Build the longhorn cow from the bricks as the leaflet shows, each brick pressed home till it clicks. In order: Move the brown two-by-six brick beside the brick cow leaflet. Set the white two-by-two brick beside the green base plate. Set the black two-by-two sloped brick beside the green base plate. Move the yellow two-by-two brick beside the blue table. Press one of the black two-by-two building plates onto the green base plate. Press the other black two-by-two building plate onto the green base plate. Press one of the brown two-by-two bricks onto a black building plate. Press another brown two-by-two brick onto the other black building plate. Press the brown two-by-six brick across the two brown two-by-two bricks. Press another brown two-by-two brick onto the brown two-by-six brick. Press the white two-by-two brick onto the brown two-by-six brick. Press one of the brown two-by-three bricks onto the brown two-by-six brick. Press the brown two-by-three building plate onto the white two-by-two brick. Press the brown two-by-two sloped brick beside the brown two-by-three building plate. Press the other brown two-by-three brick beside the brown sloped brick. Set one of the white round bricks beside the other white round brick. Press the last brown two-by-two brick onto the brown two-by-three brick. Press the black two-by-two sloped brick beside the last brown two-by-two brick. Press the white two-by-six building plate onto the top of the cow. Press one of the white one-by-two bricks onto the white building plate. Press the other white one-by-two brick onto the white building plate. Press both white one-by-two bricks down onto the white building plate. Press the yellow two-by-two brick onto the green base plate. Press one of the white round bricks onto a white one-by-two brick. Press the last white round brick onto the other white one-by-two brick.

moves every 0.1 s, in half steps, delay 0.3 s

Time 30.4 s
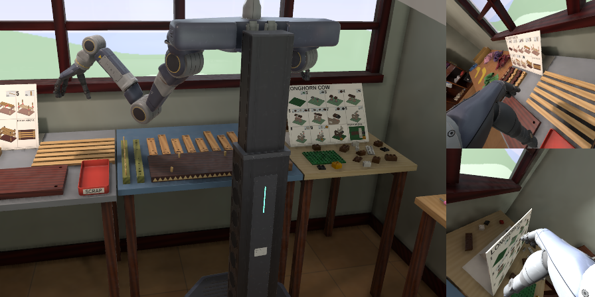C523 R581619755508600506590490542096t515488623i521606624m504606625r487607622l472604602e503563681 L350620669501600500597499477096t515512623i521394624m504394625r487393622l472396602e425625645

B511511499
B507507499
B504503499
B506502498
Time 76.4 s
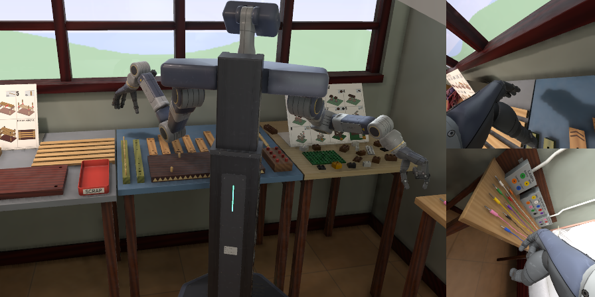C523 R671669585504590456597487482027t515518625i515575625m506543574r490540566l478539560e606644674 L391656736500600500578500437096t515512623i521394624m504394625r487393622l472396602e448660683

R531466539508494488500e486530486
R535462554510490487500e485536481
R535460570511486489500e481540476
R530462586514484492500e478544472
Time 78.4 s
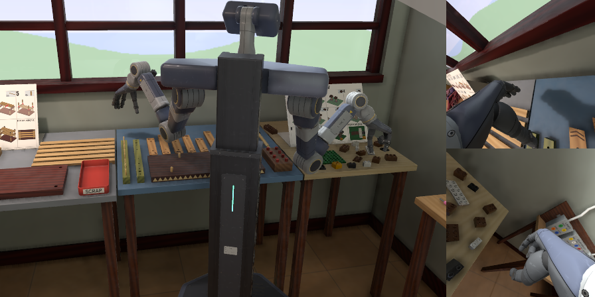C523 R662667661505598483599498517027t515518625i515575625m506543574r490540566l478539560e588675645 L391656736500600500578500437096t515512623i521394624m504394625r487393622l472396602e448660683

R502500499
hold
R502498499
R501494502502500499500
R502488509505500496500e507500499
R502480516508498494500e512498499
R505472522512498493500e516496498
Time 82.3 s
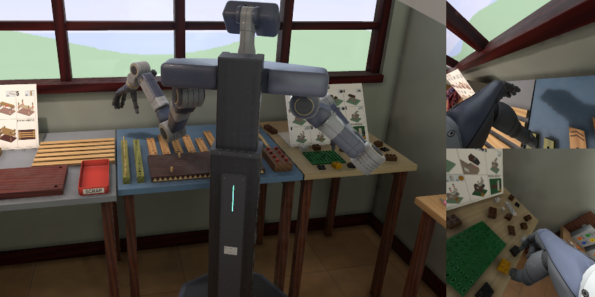C523 R627673678501600501592499538027t515518625i515575625m506543574r490540566l478539560e630651599 L391656736500600500578500437096t515512623i521394624m504394625r487393622l472396602e448660683

hold
R500514497502500503500i500501500
R500530497505500503500t500499500i500502500
R501538494508498504500
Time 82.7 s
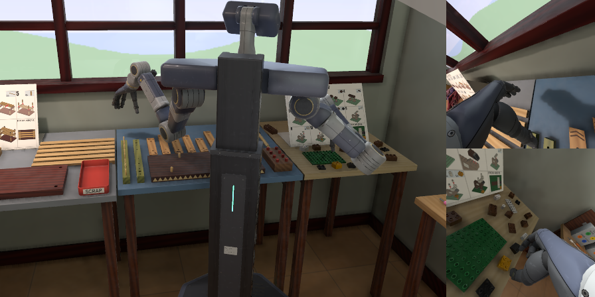C523 R627674678500600500593500538027t515518625i515575625m506543574r490540566l478539560e630651599 L391656736500600500578500437096t515512623i521394624m504394625r487393622l472396602e448661683

R499540496511498504500
R500532497e485498468
R500520497504500502500e502486483
R500510497e508484491
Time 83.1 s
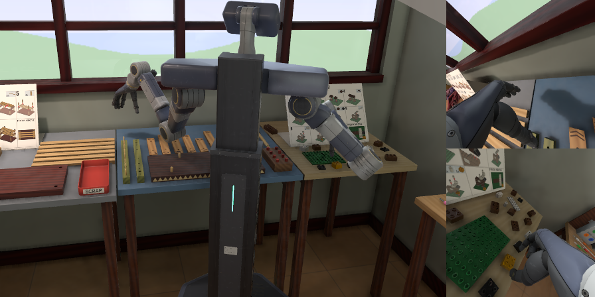C523 R627682677497600506592500539028t515517625i515577625m506543574r490540566l478539560e624654591 L391656736500600500578500437096t515512623i521394624m504394625r487393622l472396602e448660683

R500504497e510486497
Re509490498
hold
hold
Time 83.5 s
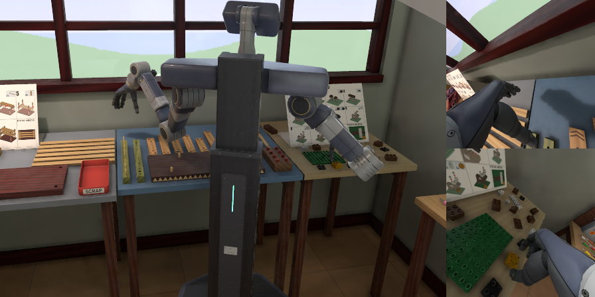C523 R627685677496600507592500539028t515517625i515577625m506543574r490540566l478539560e625651589 L391656736500600500578500437096t515512623i521394624m504394625r487393622l472396602e448660683

R501512502503502500500e510490500
R502524503e518478501
R501524502e517480502
R500522500e511484501
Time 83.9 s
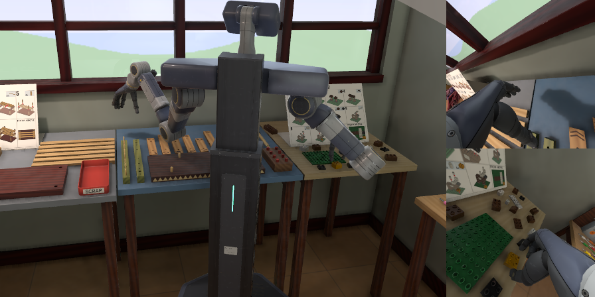C523 R627686677496600508592500538028t515517625i515577625m506543574r490540566l478539560e627649588 L391656736500600500578500437096t515512623i521394624m504394625r487393622l472396602e448660683

R499520498e510486503
R500516497e507488502
R500510497e504494502
hold
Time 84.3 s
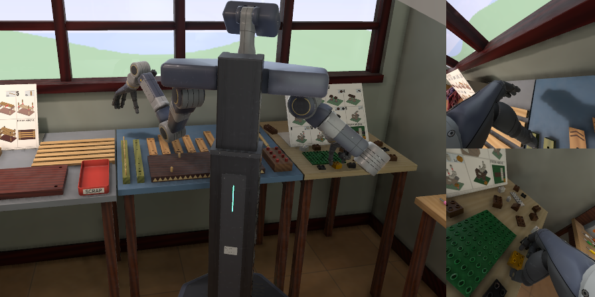C523 R627691678496600509592500538028t515517625i515577625m506543574r490540566l478539560e630645588 L391656736500600500578500437096t515512623i521394624m504394625r487393622l472396602e448660683

hold
Rt500505500i500496500
Rt500513500i500488500
Rt500513500i500488500
Rt500502500i500497500
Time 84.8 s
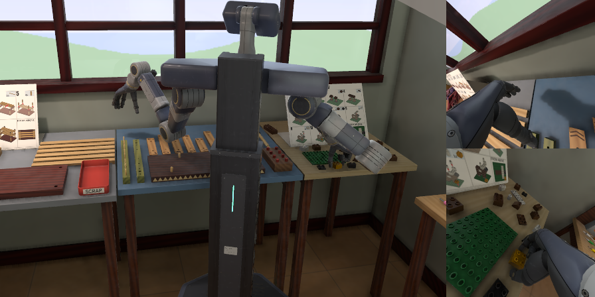C523 R627693678496600509593500538028t515517625i515577625m506543574r490540566l478539560e630645588 L391656736500600500578500437096t515512623i521394624m504394625r487393622l472396602e448660683

Rt500508498i501492498m500500499r500500499l500501499
Rt501517495i502483495m500500497r500500497l501500497
Rt502525491i503477492l501501497
Rm500500497r500500497
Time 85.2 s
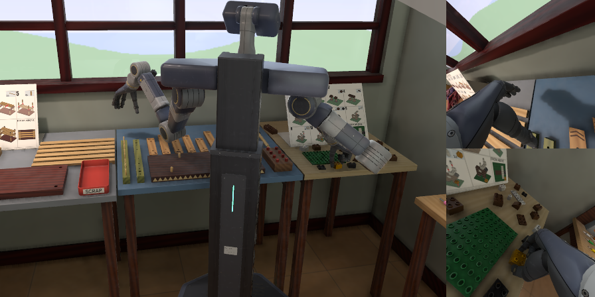C523 R627693678496600509593500538017t515525625i515569626m506543574r490540566l478539560e630645588 L391656736500600500578500437096t515512623i521394624m504394625r487393622l472396602e448660683

Rt502524492i504475492m500500497r500500497l501501498
Rm500500497l500500498
Rm500500497r500500497l500500498
R500496500
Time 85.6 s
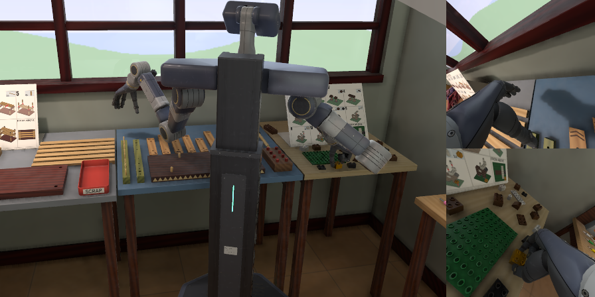C523 R627693678496600509593500538013t515528624i515568625m506544570r490540562l479540556e630645588 L391656736500600500578500437096t515512623i521394624m504394625r487393622l472396602e448660683

R500480500m500500497r500501497l500501498e516480510
R494462502e531464519
R480460511m500500497r500501498l500501498e527480537
R463468524e519508559
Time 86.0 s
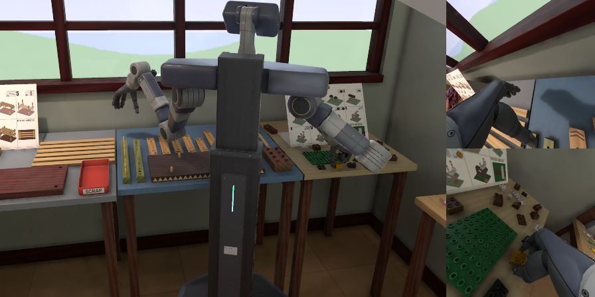C523 R627692678496600509593500538013t515527624i515568625m507544567r490540559l479540554e632643589 L391656736500600500578500437096t515512623i521394624m504394625r487393622l472396602e448660683

R445484536e510526584
R429500546m500501499r500501499l500501499e502536603
R421506552e492540616
R417508556e479540621
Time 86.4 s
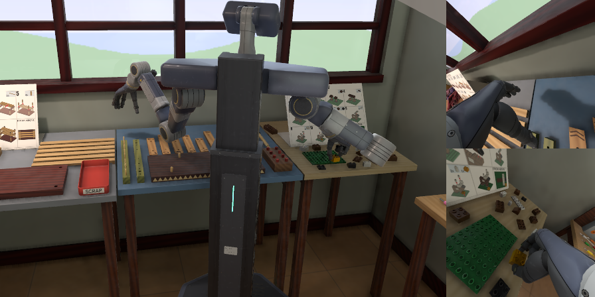C523 R622684682496600509593500538013t515527624i515568625m507544564r490541557l478541552e636643601 L391656736500600500578500437096t515512623i521394624m504394625r487393622l472396602e448660683

R417506556r499501499e469534619
R415506554e460528613
R421506552e455520602
R429506546e453514586
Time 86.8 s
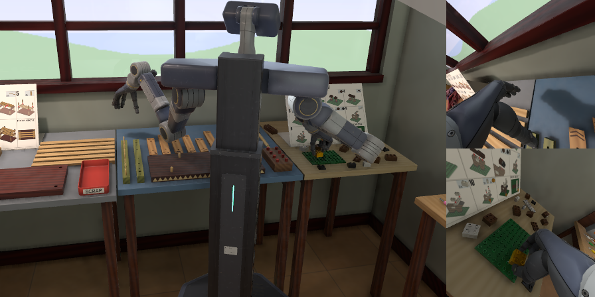C523 R604686694496600508593500538014t515527624i515568625m507545563r490542556l478542551e632651627 L391656736500600500578500437096t515512623i521394624m504394625r487393622l472396602e448661683

R443506535e461508564
R460510524
R480516513
R492520503
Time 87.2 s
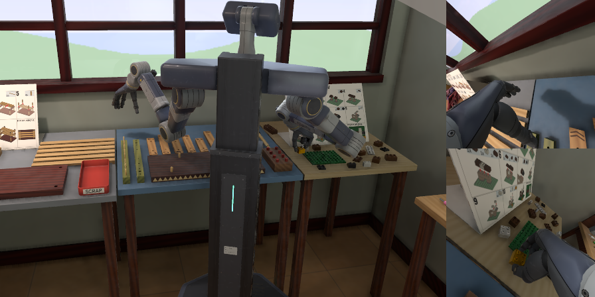C523 R587687706496600508593500538014t515527624i515568625m507545563r490543556l478542551e623655646 L391656736500600500578500437096t515512623i521394624m504394625r487393622l472396602e448661683

R499516498
R502512499
R502508499
R502506499
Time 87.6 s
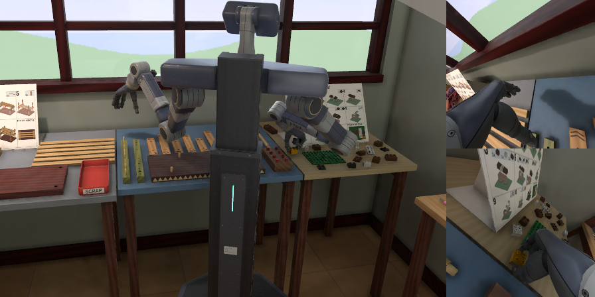C523 R583691708496600509593500538014t515527624i515568625m507545563r490543556l478542551e621656648 L391656736500600500578500437096t515512623i521394624m504394625r487393622l472396602e448661683

R500504497
R500502497
hold
hold
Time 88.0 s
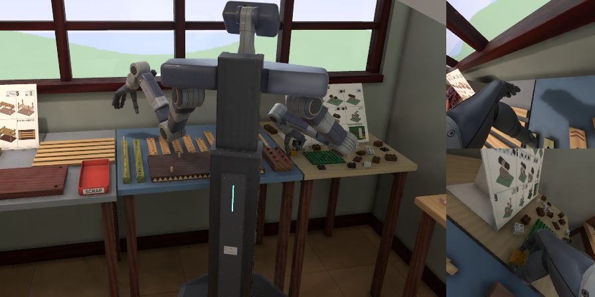C523 R583693709496600509593500538014t515527624i515568625m507545563r490543556l478542551e620657647 L391656736500600500578500437096t515512623i521394624m504394625r487393622l472396602e448661683

Rt501512497i502487497
Rt500501500i500499500
R502500499t500499500i500501500
Rt500498500i500503500
Rt500497500i500503500
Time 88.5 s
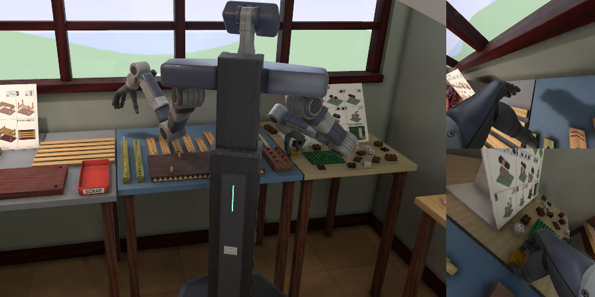C523 R583693708496600509593500538015t515527624i515568626m507545563r490543556l478542551e620657647 L391656736500600500578500437096t515512623i521394624m504394625r487393622l472396602e448661683

Rt500493500i500506500m500499503r500499502l500499501
R500498497t500494500i500504500m500500506r501497503l501498505
Rt500497500i500502500m500500506r500498506l500499503
Rm500500506r500499504l501499505
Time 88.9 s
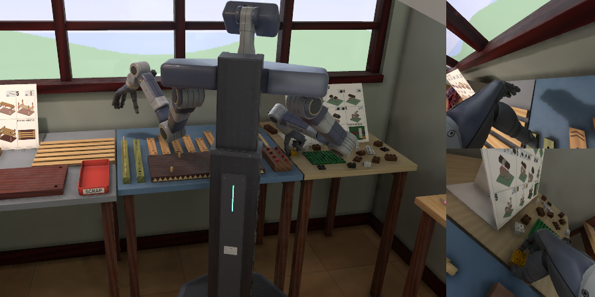C523 R583693709496600509593500538021t515522624i515573626m507544564r490542556l478542551e621657647 L391656736500600500578500437096t515512623i521394624m504394625r487393622l472396602e448661683

Rm500499505r500500503l501499504
R502488499m500499504r500500502
R502466499r500500502l500499502
R500446500r500500502e516458536
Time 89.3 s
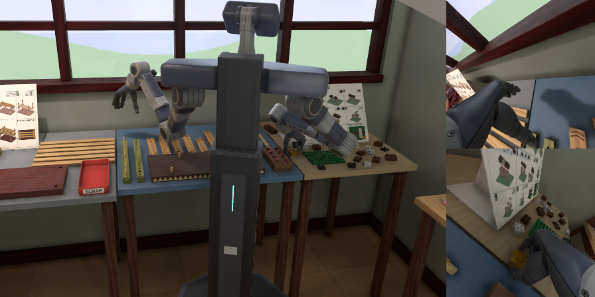C523 R583693708496600509593500538025t515519624i515575626m507544572r490540562l479540557e620657647 L391656736500600500578500437096t515512623i521394624m504394625r487393622l472396602e448661683

R499434498r500500502l500500501e540404560
R500434497r500500502e540388560
R502448496e525412541
R500466497e513446523
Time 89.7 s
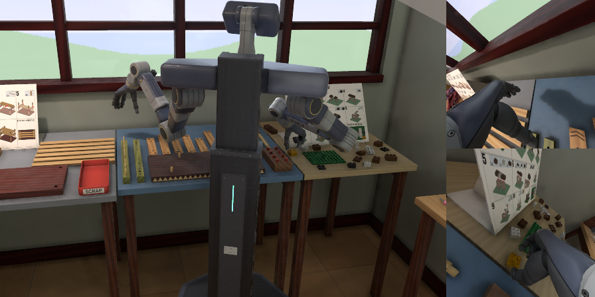C523 R583682709496600509592500538025t515519624i515575626m507543574r490540564l478539559e625646654 L391656736500600500578500437096t515512623i521394624m504394625r487393622l472396602e448660683

R502484499
hold
hold
hold
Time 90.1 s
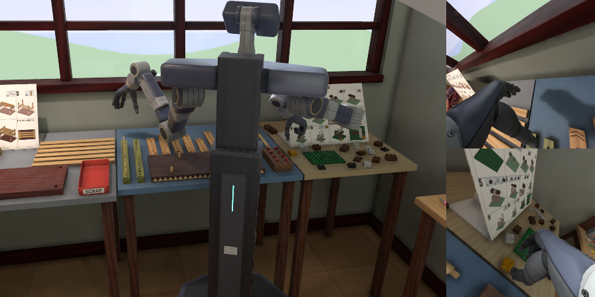C523 R583674708496600509592500538025t515519624i515575626m507543574r490540566l478539559e629633660 L391656736500600500578500437096t515512623i521394624m504394625r487393622l472396602e448660683

hold
Rt500497500i500504500
Rt500488501i500513501
Rt500477501i500523500
Rt500474499i500525498
Rt500481497i500517497
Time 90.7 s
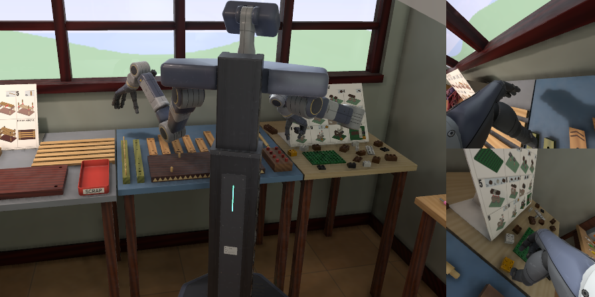C523 R583674709496600509592500538031t515515625i515580626m507543574r490540566l478539559e629633660 L391656736500600500578500437096t515512623i521394624m504394625r487393622l472396602e448660683

hold
hold
hold
hold
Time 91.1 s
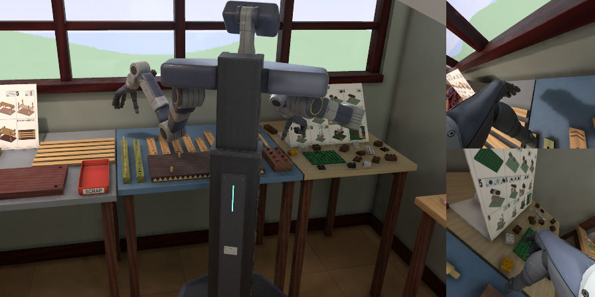C523 R583674708496600509592500538070t515489623i515605624m507543574r490540566l478539559e629633660 L391656736500600500578500437096t515512623i521394624m504394625r487393622l472396602e448660683

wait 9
R509502485499504498500t500502501i500498501
R519506475499506498500t500504501i500496501e513492487
R522508470497506500500t500508502e520478484
R523508471497506500500t500516503i500490503m500500498r500501498l501500498e520472487
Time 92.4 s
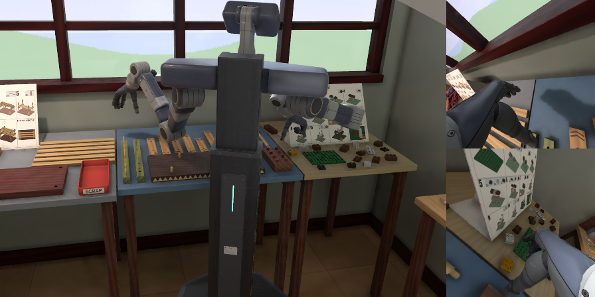C523 R584675707497600508593500537071t515488623i515605624m507543574r490540566l478539559e629634659 L391656736500600500578500437096t515512623i521394624m504394625r487393622l472396602e448660683

R522508470497508500500t500504501i500495501m500500501r500501500l501500500e520472487
R522508470497508500500t500508501i500488502m500500499r500500499l500500499e518468488
R520506471499506498500t500497499i500501499m500500502r500500501l500500501e518466488
R522506470499508498500t500499499i500506498r500500501e517464489
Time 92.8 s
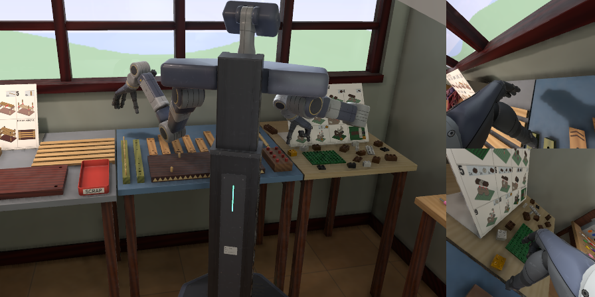C523 R589677701498600507595500532054t515501626i515596627m507543573r490540565l479539558e634628656 L391656736500600500578500437096t515512623i521394624m504394625r487393622l472396602e448661683

R522508470497508500500e516466488
R523508471497506500500t500501499i500502498e514464486
R522508473497506500500t500502499i500498498e514460489
R522508470497508500500t500503500i500500499e510464490
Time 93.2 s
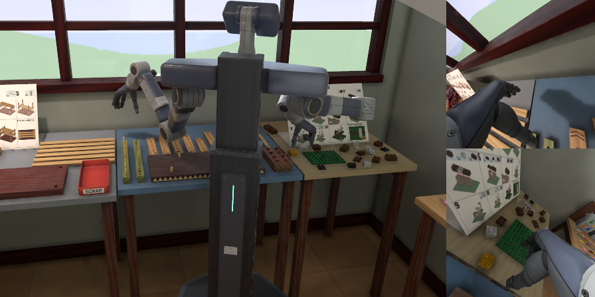C523 R593679695499600505596500526053t515499625i515592627m507543575r490540566l479539559e638621653 L391656736500600500578500437096t515512623i521394624m504394625r487393622l472396602e448660683

R522508470497508500500t500504499i500511499e511484481
R520508471497508500500t500505495e513496477
R522508470497506500500t500505493e510500474
R522506470499506498500t500504493e512498473
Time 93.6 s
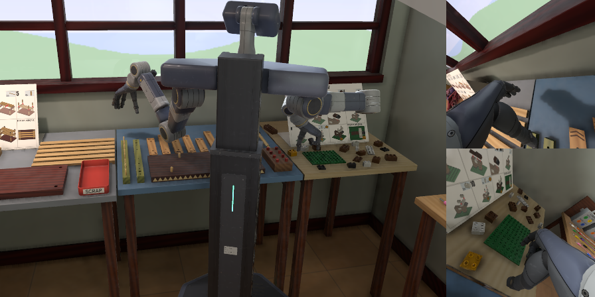C523 R598681689499600504598500521052t515503624i515595626m507543575r490540566l479539559e640614649 L391656736500600500578500437096t515512623i521394624m504394625r487393622l472396602e448660683

R520508471499508498500t500504492e510498477
R520508471497508500500t500507499i500489502m500500499r500500499
R522508473497506500500t501516499i501475503m500500497r500500497l500500498
R522510473497506500500t501506492i500493500m500501500r500500501l500500501
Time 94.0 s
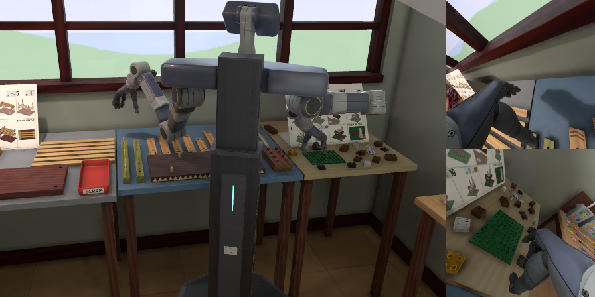C523 R603683682500600502599500516048t515509616i515602625m507543575r490540566l479539559e643613644 L391656736500600500578500437096t515512623i521394624m504394625r487393622l472396602e448660683

R522516470497508500500t500499492i500496492r500500501l500500501
R519522472499508498500t500496492i500500488
R514526482t500499497i501491482
R505524491t500503499i500493494
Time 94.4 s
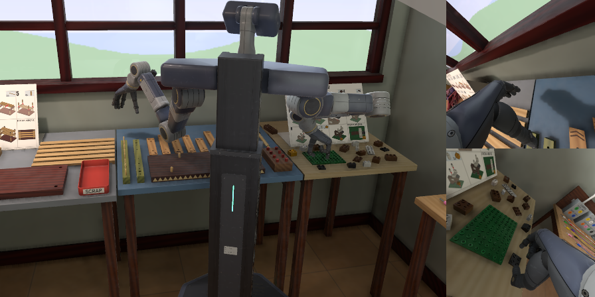C523 R608685676500600500599500510032t516519609i515587625m507544574r490540566l479539560e645614637 L391656736500600500578500437096t515512623i521394624m504394625r487393622l472396602e448660683

R502514496t500509498i500492503m500499498r500500498l500500498
Rt500499500i500498497m500499500r500500501l501500500
Rt501504499i501495495m500500499r500500499l501500499
Rt501508498i502490493m500500497r500500498l500500498
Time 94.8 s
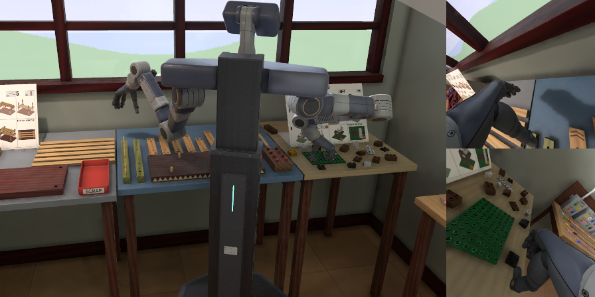C523 R610690674501600500600499509025t516520606i516577614m507544574r490540565l478539559e645616635 L391656736500600500578500437096t515512623i521394624m504394625r487393622l472396602e448660683

Rt500497501i500503498m500500501r500500501l500500501
Ri499505499l500500501
Rt499492501
hold
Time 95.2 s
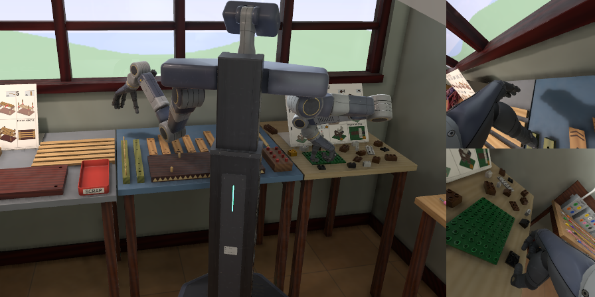C523 R610690674501600500600499509016t517525605i517570608m507543572r490540564l479539558e645616635 L391656736500600500578500437096t515512623i521394624m504394625r487393622l472396602e448660683

R500502497
R500514500
R500526503500500503500e496508508
R500528503
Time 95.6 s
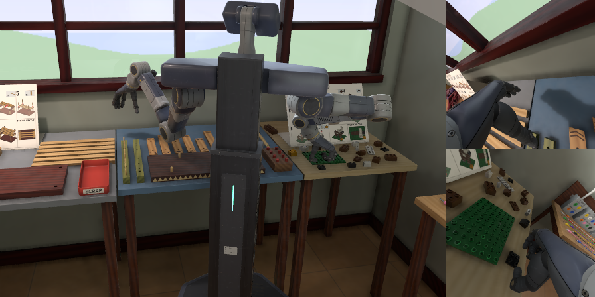C523 R610690674501600500600499509027t516518606i516576608m507543575r490540566l479539559e645616635 L391656736500600500578500437096t515512623i521394624m504394625r487393622l472396602e448660683

R501524502
R502522499
R500518497
R500510497
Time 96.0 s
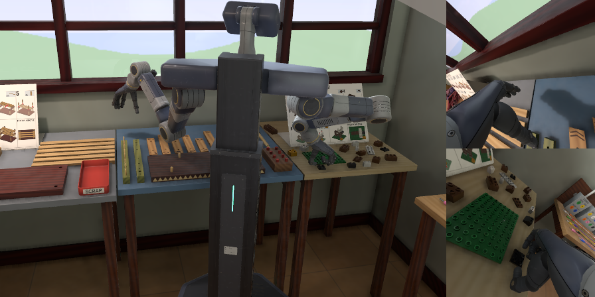C523 R610696675500600500600501509027t516518606i516576608m507543575r490540566l479539559e645618636 L391656736500600500578500437096t515512623i521394624m504394625r487393622l472396602e448661683

hold
hold
hold
R499502498t501504500i501496501
hold
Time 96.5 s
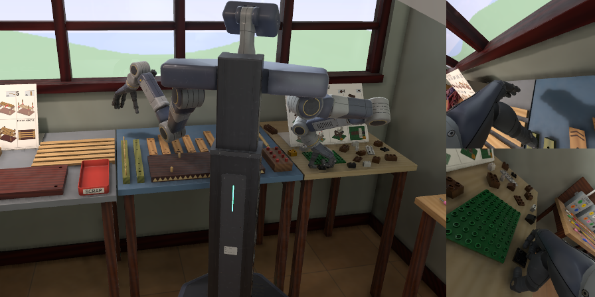C523 R610698674500600500600500509027t516518606i516576607m507543575r490540566l479539559e644619636 L391656736500600500578500437096t515512623i521394624m504394625r487393622l472396602e448661683

Rt501504500i501495501
Rt500503500i500496501
Ri500495501
hold
Rt500496500i501495500
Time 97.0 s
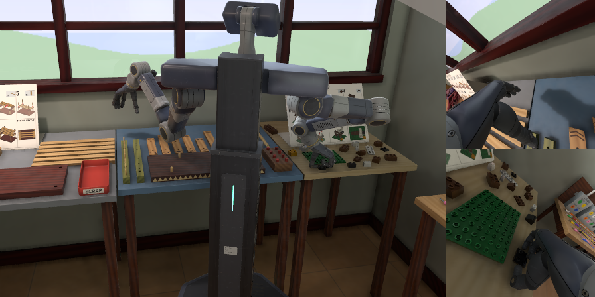C523 R610698674500600500600500508020t517522606i517571607m507543575r490540566l479539559e644620636 L391656736500600500578500437096t515512623i521394624m504394625r487393622l472396602e448661683

Ri501495500
hold
Ri500496501
Ri500496501
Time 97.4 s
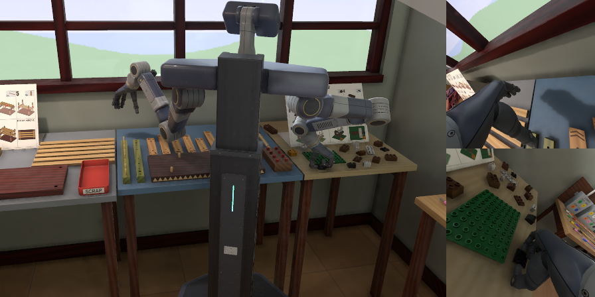C523 R610698674500600500600500509019t517520606i518566607m507543575r490540566l479539559e644620636 L391656736500600500578500437096t515512623i521394624m504394625r487393622l472396602e448661683

Rt500502500i500499500m500500499r500500499
Rt500505499i500499499m500500497r500500497l500500498
Ri500499499
Rt500504499i500496499m500500497r500500497l501500497
Rm500500497r500500497
Rt500502499m500500497r500500497l501501498
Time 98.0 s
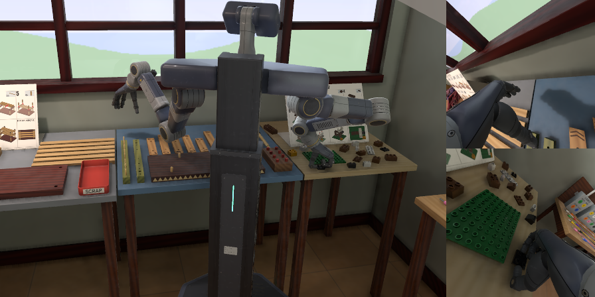C523 R610698674500600500600500509017t517521606i518564607m507543573r490540565l479539558e644620636 L391656736500600500578500437096t515512623i521394624m504394625r487393622l472396602e448661683

Ri501495499m500500497r500500497l500500498
hold
R502500499m500500497r500501498l500500498
R502490499
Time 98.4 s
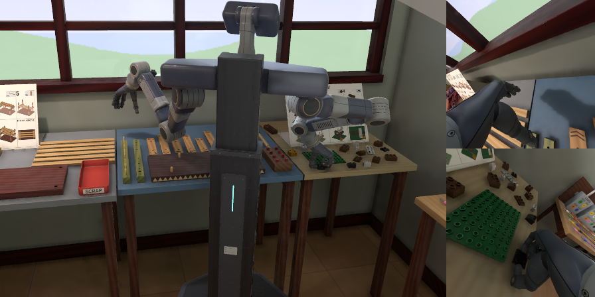C523 R610698674500600500600500509017t517522607i518565607m507543569r490540561l479540555e644620636 L391656736500600500578500437096t515512623i521394624m504394625r487393622l472396602e448661683

R500480500
R499478508m500501498r499501499l500501499
R498480520500498500500
R495484539500496500500e495486529
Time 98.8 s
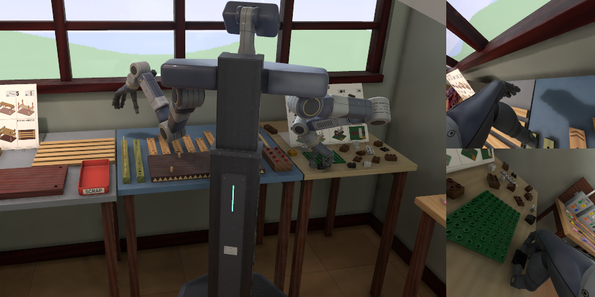C523 R610696675499600500600501509017t517522607i518565608m507543566r491541559l479540553e645619635 L391656736500600500578500437096t515512623i521394624m504394625r487393622l472396602e448661683

R493486562500494500500
R491486576500492500500
R490486577500490500500
R493490562501492502500e484492538
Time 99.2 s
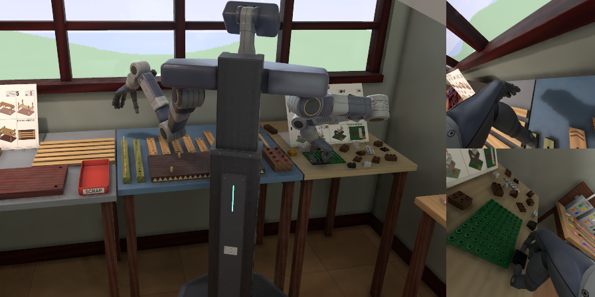C523 R609693684499600499599501511017t517522607i518565608m507544564r490542558l478541553e643617641 L391656736500600500578500437096t515512623i521394624m504394625r487393622l472396602e448660683

R496498544501494502500
R497508522
R498514507
R500512500
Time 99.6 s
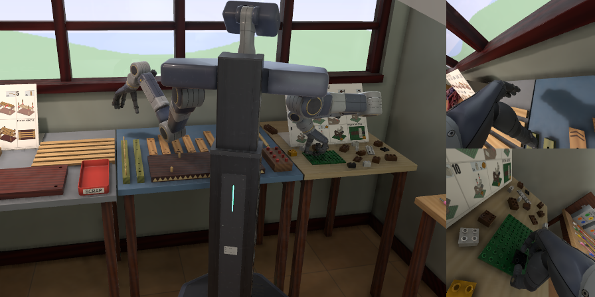C523 R607691698499600499599501517017t517522607i518565608m507544564r490542558l478541553e640616649 L391656736500600500578500437096t515512623i521394624m504394625r487393622l472396602e448660682

R502506499
R500502497
R500502497
hold
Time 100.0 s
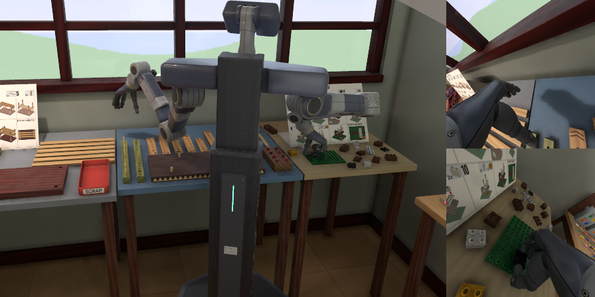C523 R607693699499600499598501518017t517522607i518565608m507544564r490542558l478541553e639617650 L391656736500600500578500437096t515512623i521394624m504394625r487393622l472396602e448660682

hold
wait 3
R500500497510500503500t499507498i501490495m500500501
R500500497518500506500t500515495i503484491
R502502496512500506500t501520492i505479487r500501499
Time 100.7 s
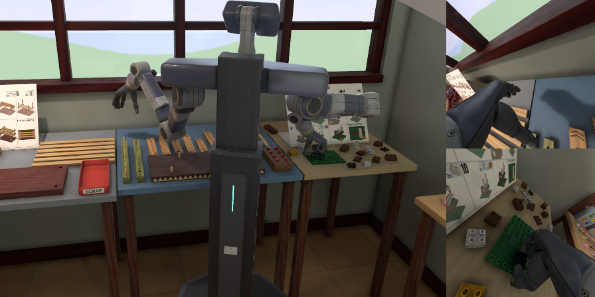C523 R607694699499600499598501518017t517522607i518565608m507544564r490542558l478541553e639618650 L391656736500600500578500437096t515512623i521394624m504394625r487393622l472396602e448660682

R502504496t501520490m500500499l500501499
R499506498t501523489i505477486r500501498
R500506500t501523488m500501498
R500506500l500500499
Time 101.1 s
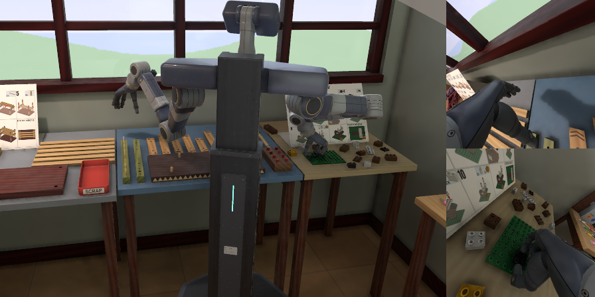C523 R607694699496600508598503518017t517523609i517564608m507544565r490542558l478541552e641618646 L391656736500600500578500437096t515512623i521394624m504394625r487393622l472396602e448660682

hold
R502504499
hold
R502502499
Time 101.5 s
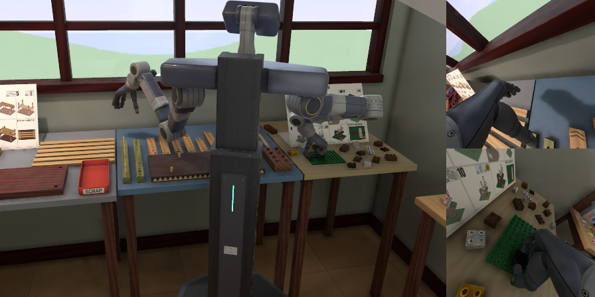C523 R607695699496600508598503518017t517523609i518564608m507545563r490543556l478542551e641619646 L391656736500600500578500437096t515512623i521394624m504394625r487393622l472396602e448660682

R502500499t500518492i503482491
Rt500506498i501493498
Rt500499500i500501500
R500500497t500497500i500502500
Rt500496500i500504500
Rt500495500i500505500
